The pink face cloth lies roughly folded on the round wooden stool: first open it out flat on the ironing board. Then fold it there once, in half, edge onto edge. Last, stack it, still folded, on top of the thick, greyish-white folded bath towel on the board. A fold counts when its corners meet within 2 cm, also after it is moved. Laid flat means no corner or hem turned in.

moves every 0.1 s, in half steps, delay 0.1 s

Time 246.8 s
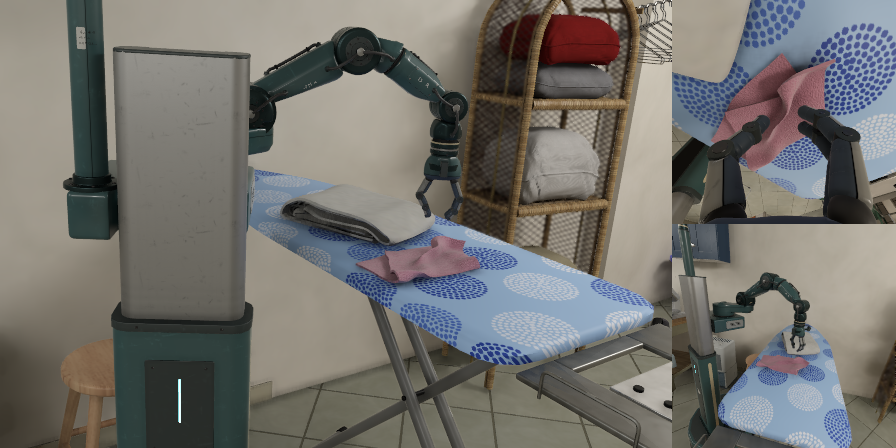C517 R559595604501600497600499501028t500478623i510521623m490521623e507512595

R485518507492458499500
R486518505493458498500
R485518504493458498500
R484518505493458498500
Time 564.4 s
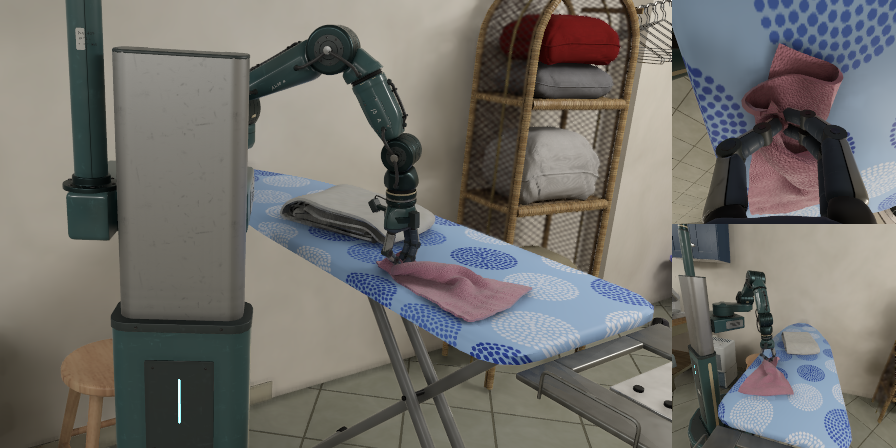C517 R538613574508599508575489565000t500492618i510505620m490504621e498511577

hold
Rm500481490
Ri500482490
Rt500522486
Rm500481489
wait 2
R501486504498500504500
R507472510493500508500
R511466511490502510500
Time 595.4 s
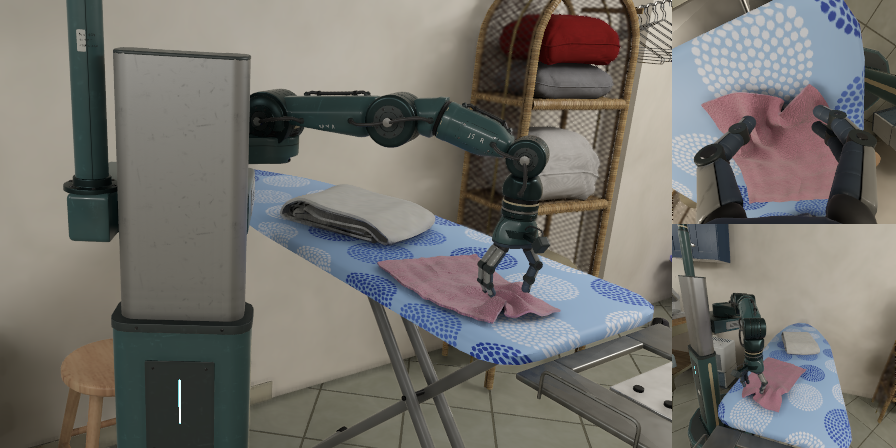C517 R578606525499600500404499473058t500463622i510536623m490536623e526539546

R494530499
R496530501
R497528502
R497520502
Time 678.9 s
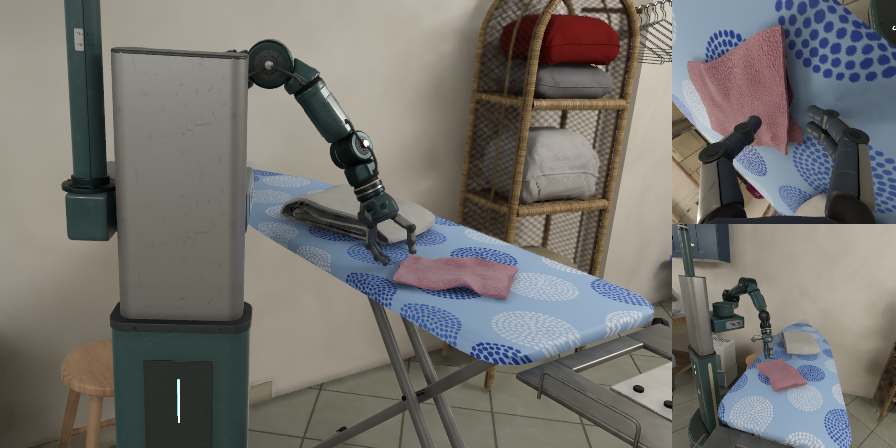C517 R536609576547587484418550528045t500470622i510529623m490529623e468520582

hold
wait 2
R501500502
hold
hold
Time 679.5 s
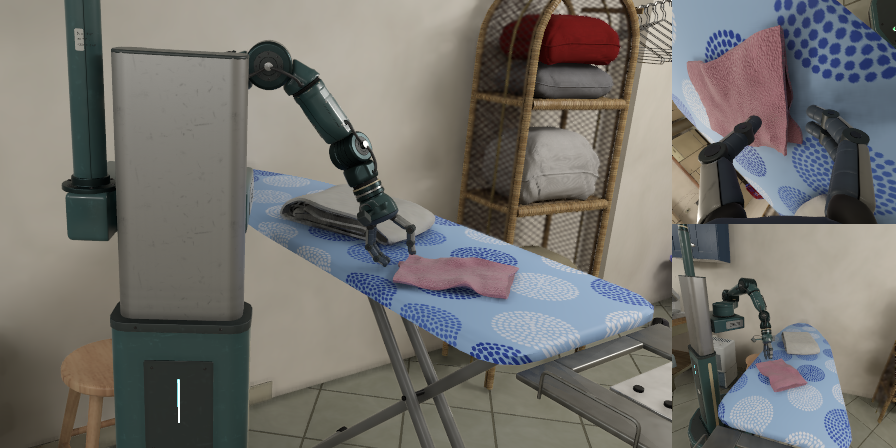C517 R536609576547587483418550528045t500470622i510529623m490529623e468520582

hold
R503506500501494502500
R507512500502490506500
R509516498503488508500e536486505
R512514499502488506500e538488503
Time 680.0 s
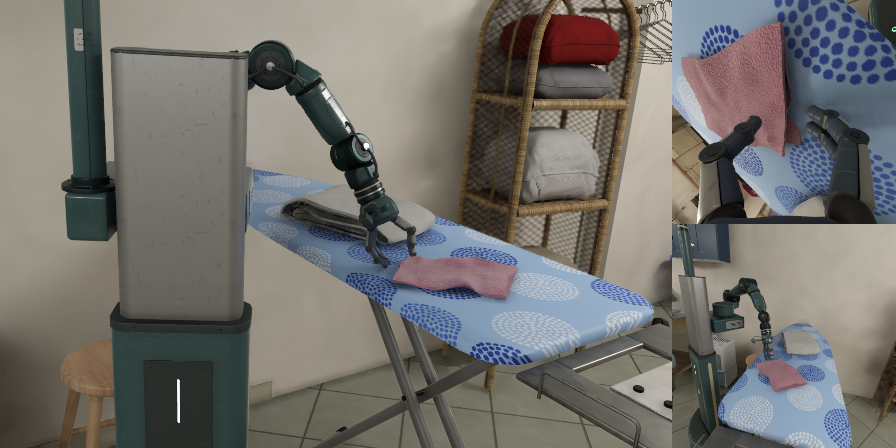C517 R537611576545588487415547525045t500470622i510529623m490529623e473519583

R513508497e531490504
R512504496e522496503
R510500497e514498502
R512500496e513502500
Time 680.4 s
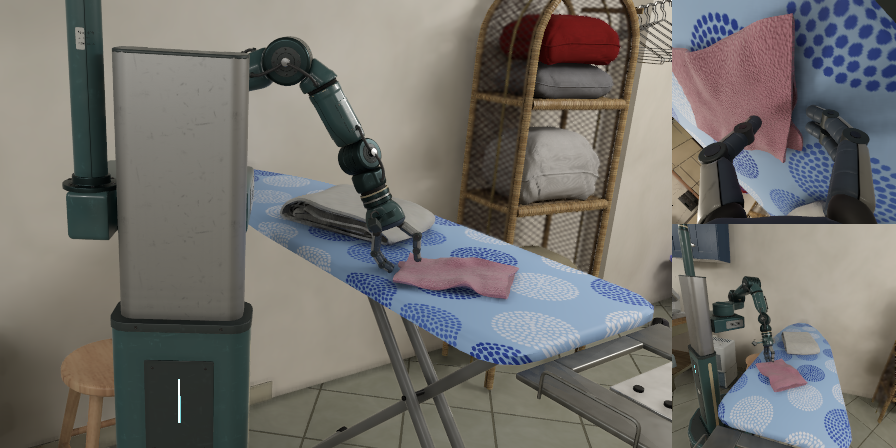C517 R539612576544589489414545521045t500470622i510529623m490529623e478518583

R514500495e513498500
R515500496e516500501
R513500497e513502500
R512500496e510498500
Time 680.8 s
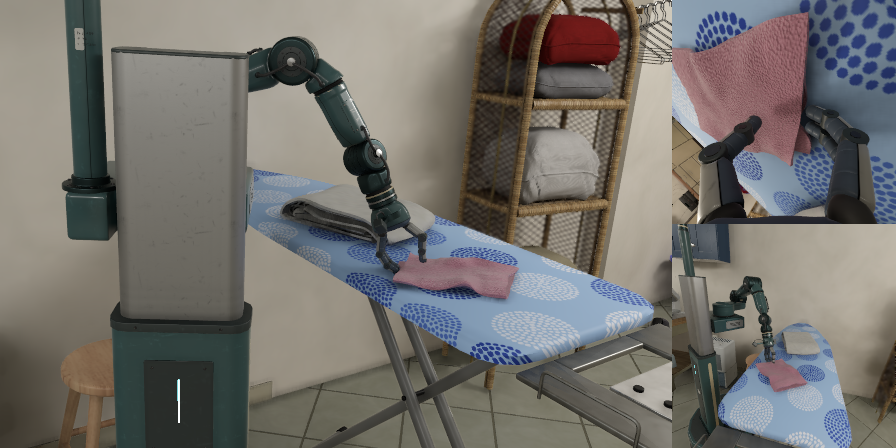C517 R542612575544589489414546521045t500470622i510529623m490529623e480518584

R508500497e510500500
Re503498500
hold
hold
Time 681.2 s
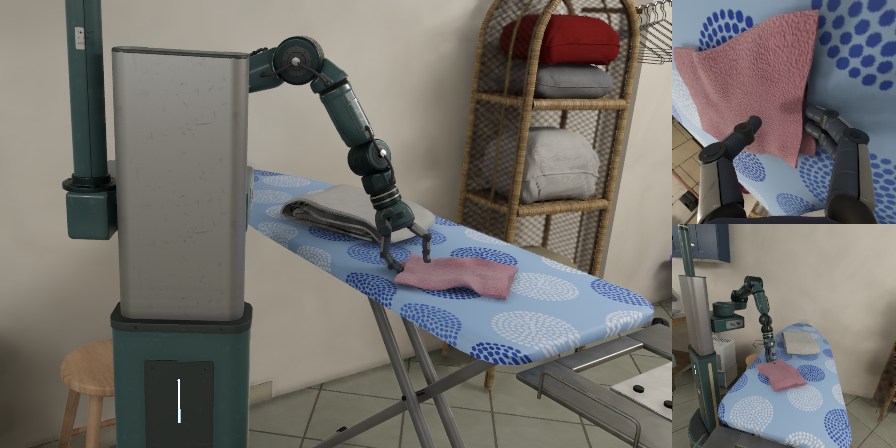C517 R544612574544589489414546521045t500470622i510529623m490529623e482518584

R501502502503500508500
R503504500504500515500
R506508498505500519500
R506508498506498524500
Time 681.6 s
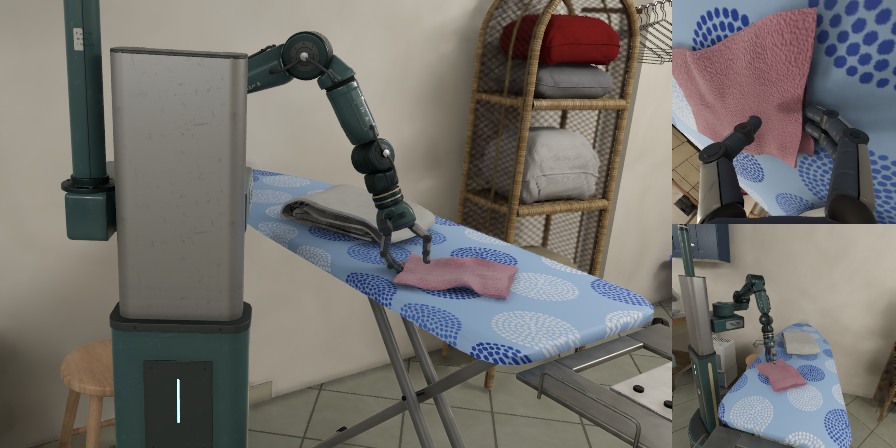C517 R544613575538592490411539522044t500470622i510528623m490529623e492512583

R506508498506498521500
R502508496505500516500i500502500
R500506497503500510500
Ri500503501m500502501
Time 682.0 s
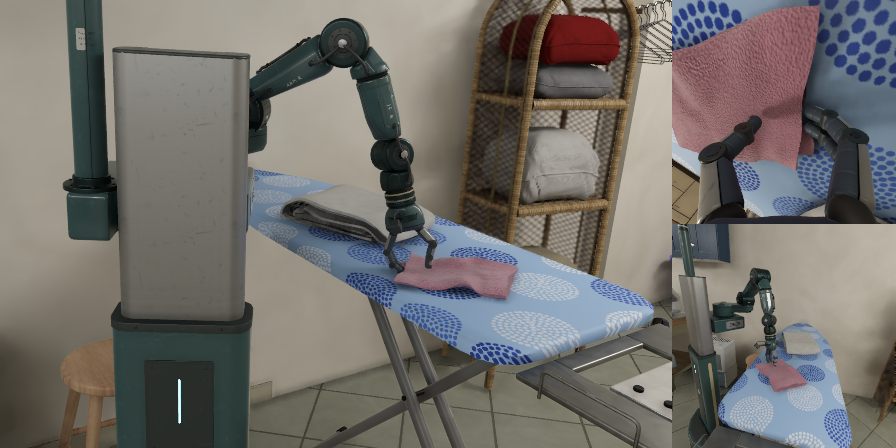C517 R544614575524597494406525523043t500470622i510527623m490528622e506507580

hold
Ri500504501
R499502498m500503501
R498502497499500496500i500505501
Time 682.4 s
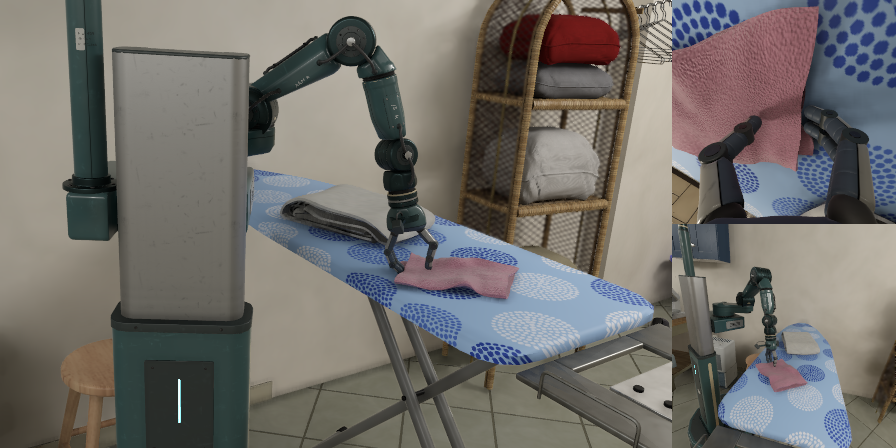C517 R544614575523597494406524523043t500470622i510527623m490527623e507507579

R497500492498500491500m500504501
R495500491497500490500i500505501
R495500491497500492500i500505501m500504501
R501500492498500494500
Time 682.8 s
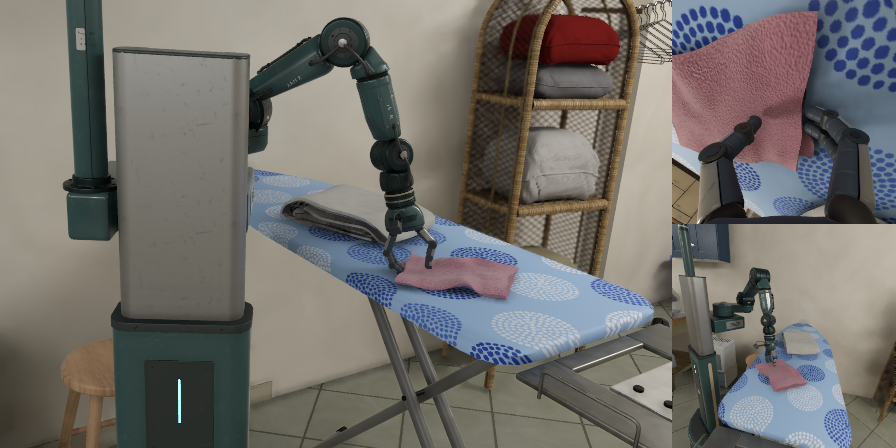C517 R544614574528596493407529523044t500470622i510528623m490528623e501509580

R507500492498500494500i500505501m500504501
R510502493498500494500
R511502494
R512504496499500496500i500501501m500501501
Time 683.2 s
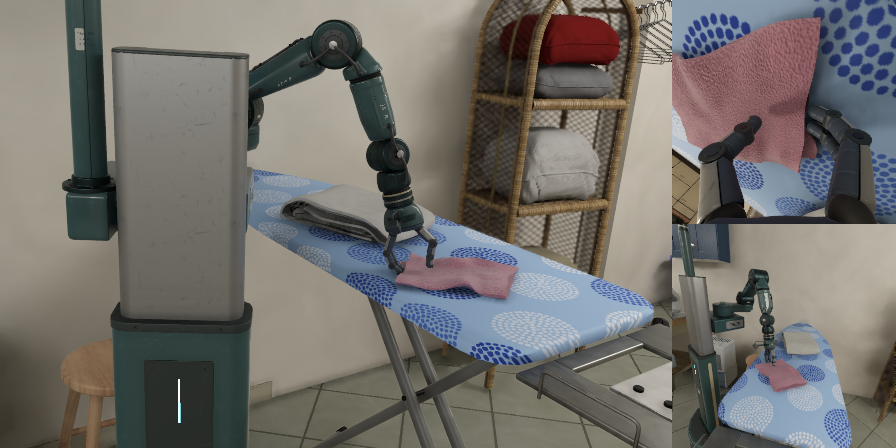C517 R545613572531595492408532522048t500470622i510532623m490531623e500509580

R515504496m500500501
Ri500499500m500499500
Ri500498500m500498500
Ri500497500m500498500
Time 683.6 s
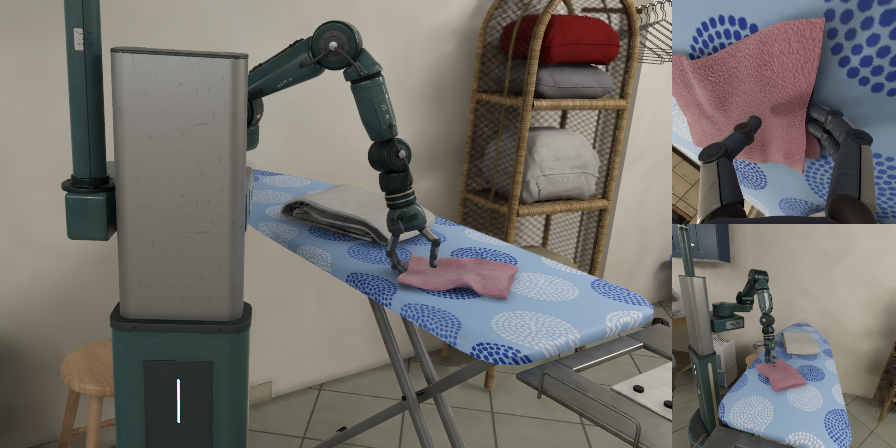C517 R546613572532594492408533522048t500470622i510532623m490531624e500510580

Ri500497500m500498500
hold
R506504501501500504500i500497500m500498500
R506504501503500513500
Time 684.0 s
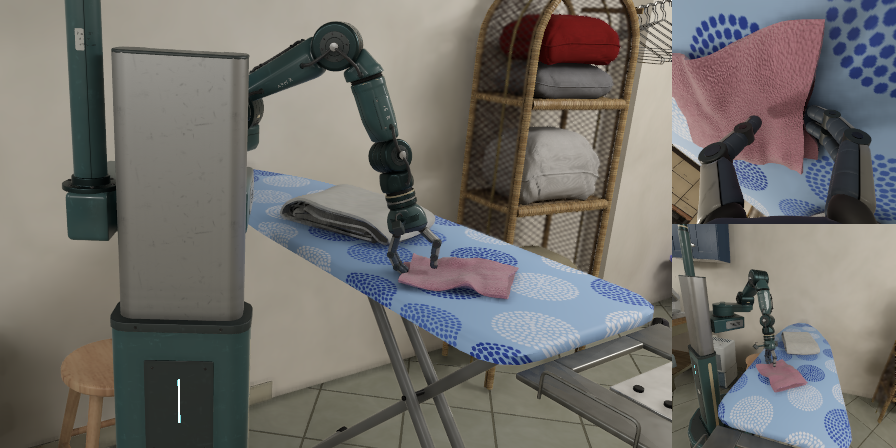C517 R547613572531595493408531522045t500470622i510529623m490529623e502509580

R507506500503500518500
R506504498505500519500
R500504497506500521500i500500501
R499504496505500519500
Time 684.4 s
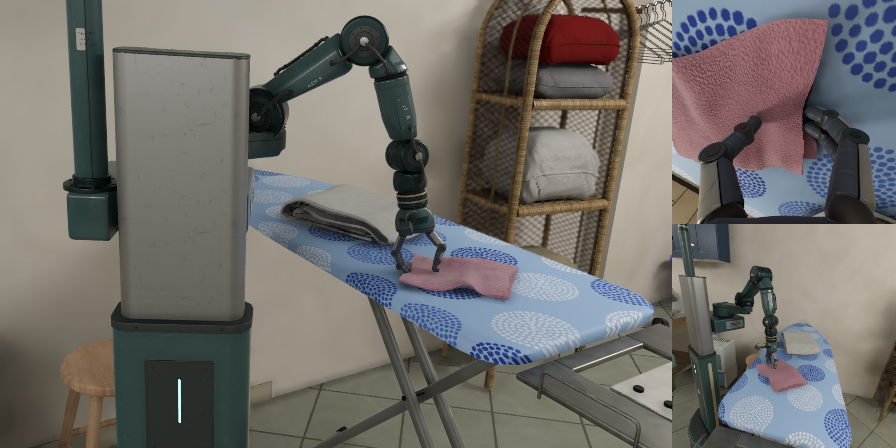C517 R548614572516599495404517523044t500470622i510528623m490528623e515506574

R496502498505500516500i500501500
R494502502505500509500m500501500
hold
Rt500501500
